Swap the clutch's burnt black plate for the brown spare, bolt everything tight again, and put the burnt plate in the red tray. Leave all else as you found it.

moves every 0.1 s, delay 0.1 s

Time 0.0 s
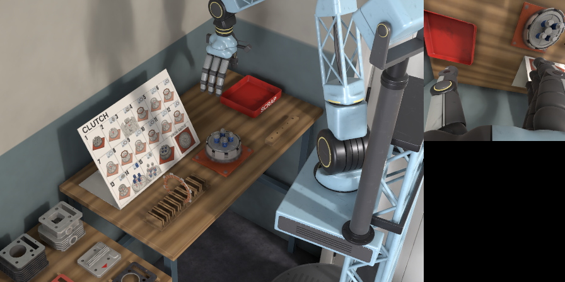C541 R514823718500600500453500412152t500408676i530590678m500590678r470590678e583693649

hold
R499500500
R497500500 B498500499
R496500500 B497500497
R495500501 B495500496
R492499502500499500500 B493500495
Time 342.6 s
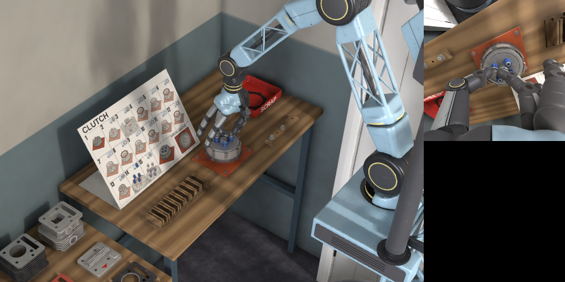C541 R521848672500600500406499465007t500484676i530605671m500514678r470604672e588698624

R500500500500549500500i500493503m500486494r500495502e487500484
R500500500500549499500i500494503r500497501
R500500500500549499500r500496501
R500500501500549500500
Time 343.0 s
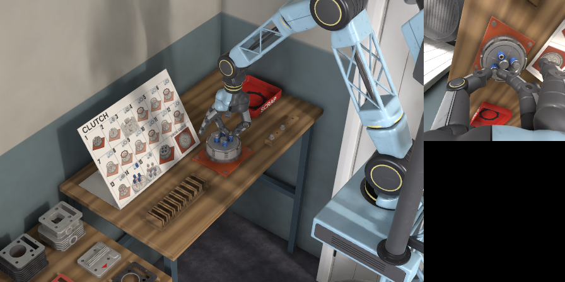C541 R521848672500600500406500534007t500484676i530597675m500514678r470598675e583698618

R500500500500549500500
R500500500500549500500
R500500501500549499500
R500500500500549499500
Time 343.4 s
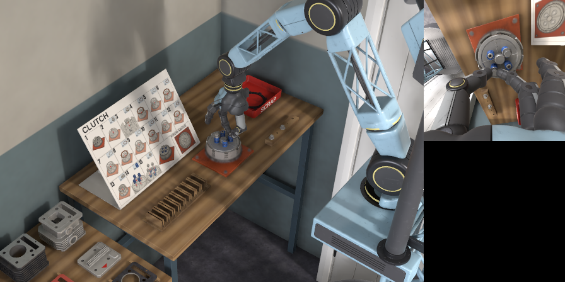C541 R521848672500600500449500586007t500484676i530595676m500514678r470594676e579698613

R500500500500550500500
R500500500500550500500
R500500500500551500500
R500500501500551500500
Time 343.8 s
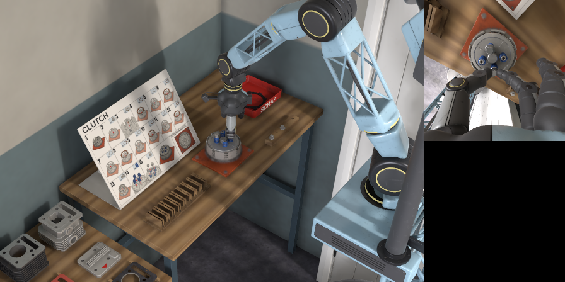C541 R521848672500600500518500598007t500484676i530595676m500514677r470594676e575699607

R501500501500551500500
R500501501500551500500
R500501500500551500500
R500500500500551500500e483509481
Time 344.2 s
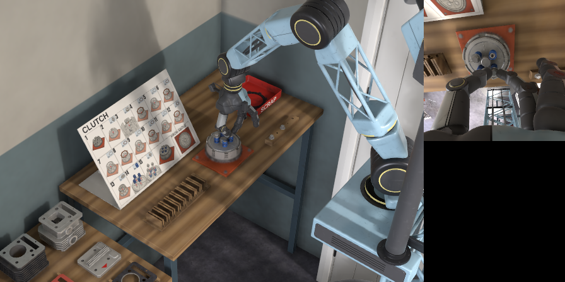C541 R521848672500600500579500562007t500484676i530595676m500514677r470594676e570701601

R500501500500551500500
R500501501500551500500
R501501501500539500500
R500501501500519500500
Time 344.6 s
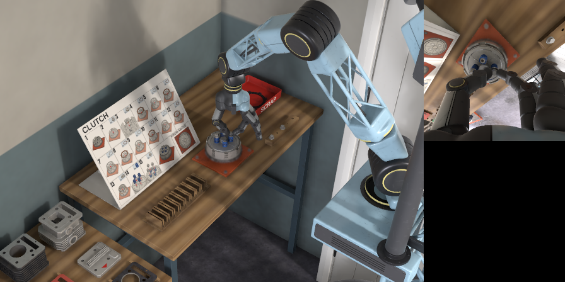C541 R521848672500600500600500495007t500484676i530595676m500514677r470594676e563704594

R500500500500505500500
hold
hold
R501499501t500507497m500491497
R501498501t500502499m500497499
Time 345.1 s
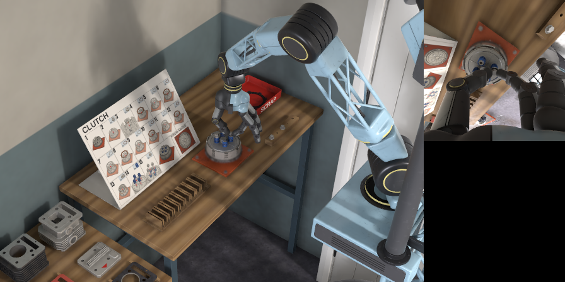C541 R521848672500600500599500486007t500484676i530595676m500514677r470594676e561705592

R501496501t500499500m500501500
R500495500500496500500
R500496500500480500500t500499500m500501500
R500498500500461500500t500499500m500501500
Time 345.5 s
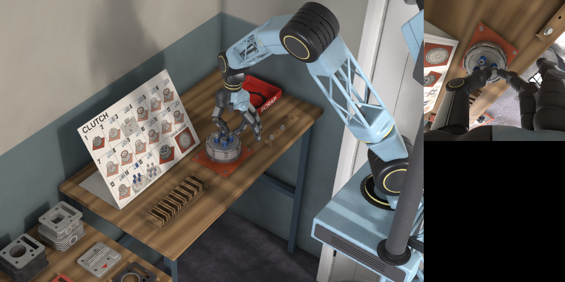C541 R521847672500600500600500490009t500483676i530595676m500515678r470594676e562705592

R500499500500451500500t500497500i500504498m500502500r500504498
R500499500500448500500
R500500500500448500500i500515492r500515492
R500500500500449500500i500518489m500501500r500519489
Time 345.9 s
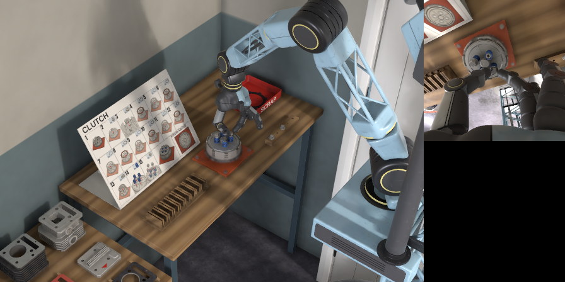C541 R521846672500600500583500555013t500480676i530598675m500517678r470597674e568702598

R501500500500449500500i500518489
R500500500500449500500i500514489r500515490
R500499500500449500500i500510492r500511492
R500500500500449500500
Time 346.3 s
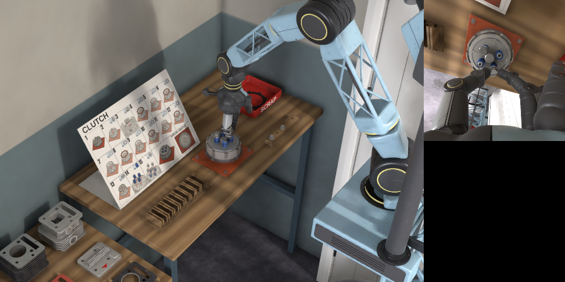C541 R521847672501600501526499597014t500480676i530619662m500517678r470618662e574699604

R500500500500450500500m500501500r500505496
R501500500499451500500i500505496
R501499500499451500500i500505496
R500499500500451500500i500505496
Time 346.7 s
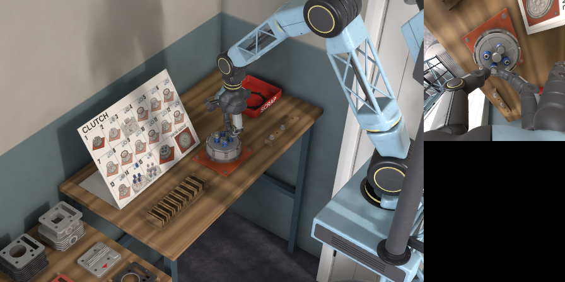C541 R521847672500600500456500590015t500480676i530622660m500518678r470625657e579698610

R500500500500451500500i500502498
R500500500500451500500
R501500501500451500500
R500500500500451500500
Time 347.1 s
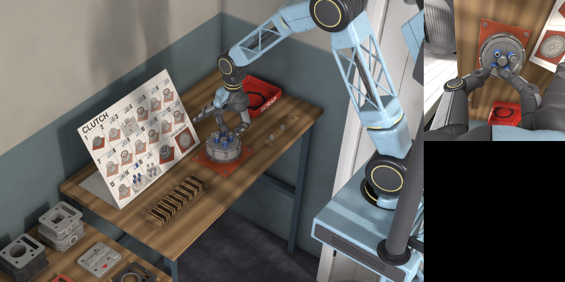C541 R521847672500600501409500541015t500480676i530624657m500518678r470625657e583697615

R500500500500451500500e508500510
R500500500499451500500
R500500500500451500500
R500500500500451500500
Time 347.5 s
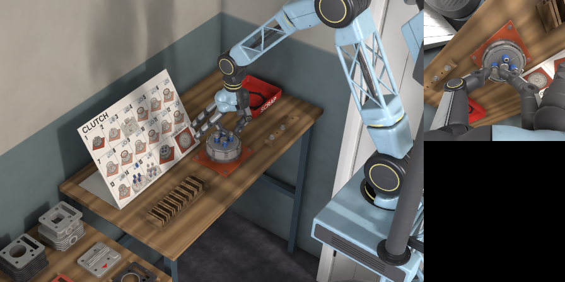C541 R521847672500600500404500472015t500480676i530625657m500518678r470625657e587697620

R500500500500451500500
R500500500500451500500
R500500500500452500500
R500500500500451500500
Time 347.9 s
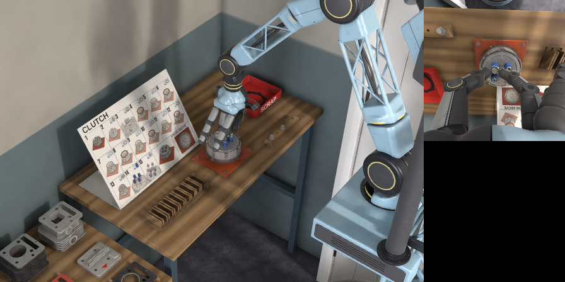C541 R521847672500600500444500417015t500480676i530625657m500518678r470625657e591697625

R500500500500451500500
R500501500500451500500
R500501500500451500500
R500503500500460500500
